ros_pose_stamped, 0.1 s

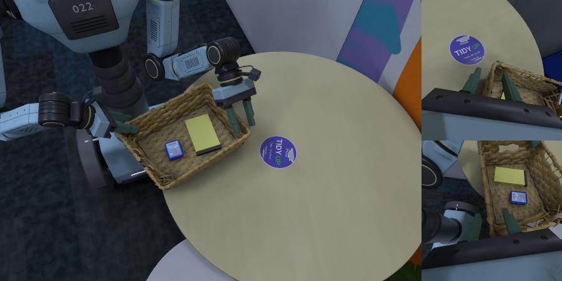R 305 18 83, -2 72 -69, 94 25 23, 46. L 417 320 82, 74 4 -68, 25 -94 22, 46. Camera 854 85 859, -47 15 -87, 33 95 -2
right_pose: {position: {x: 0.3047, y: 0.0176, z: 0.0832}, orientation: {x: -0.525, y: -0.754, z: -0.316, w: 0.235}}
right_gripper: {position: 0.0462}
left_pose: {position: {x: 0.4173, y: 0.3202, z: 0.0824}, orientation: {x: 0.901, y: 0.164, z: 0.399, w: 0.051}}
left_gripper: {position: 0.0463}

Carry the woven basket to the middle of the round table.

right_pose: {position: {x: 0.3047, y: 0.0176, z: 0.0832}, orientation: {x: -0.525, y: -0.754, z: -0.317, w: 0.235}}
right_gripper: {position: 0.0062}
left_pose: {position: {x: 0.4161, y: 0.3210, z: 0.0824}, orientation: {x: 0.901, y: 0.164, z: 0.399, w: 0.051}}
left_gripper: {position: 0.0063}
